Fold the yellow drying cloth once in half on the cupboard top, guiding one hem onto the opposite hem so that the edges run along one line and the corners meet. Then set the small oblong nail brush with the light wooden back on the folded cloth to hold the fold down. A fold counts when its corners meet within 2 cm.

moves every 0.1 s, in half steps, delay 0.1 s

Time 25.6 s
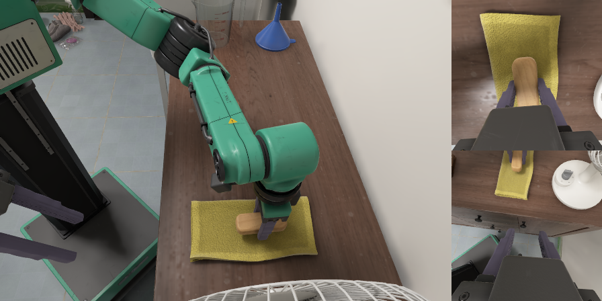C553 R453598286552585505511499401042e358543250 L521634306500600500511500401035e483582370

hold
hold
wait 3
L499500504
hold
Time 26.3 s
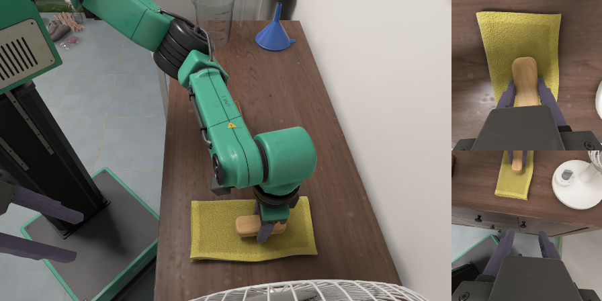C553 R453598286552585505511499401042e358543250 L521636306500600500511500401035e483582370

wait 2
L500500502500500500531
hold
L498498502
hold
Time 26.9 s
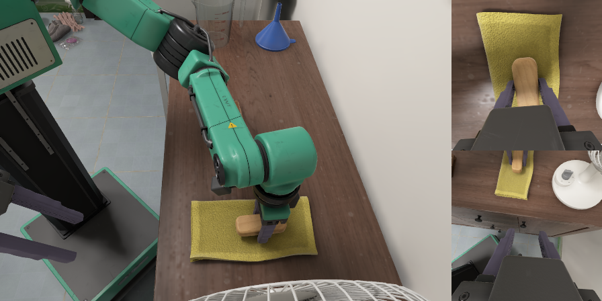C553 R453598286552585505511499401042e358543250 L521636306500600500511500401056e483582370

hold
hold
L498490502
L498478502
L499456506
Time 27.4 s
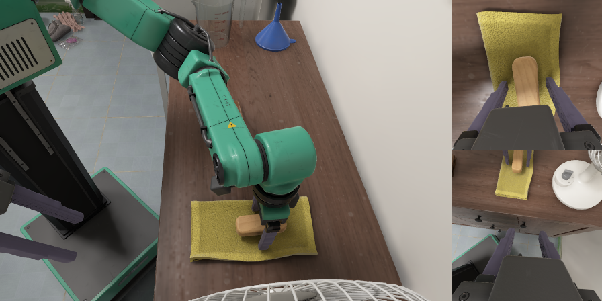C553 R453598286552585505511499401042e358543250 L521635306500600500511500401066e483582370

L496432509
L491420523
L483418542e524470542
L477426563e530460571
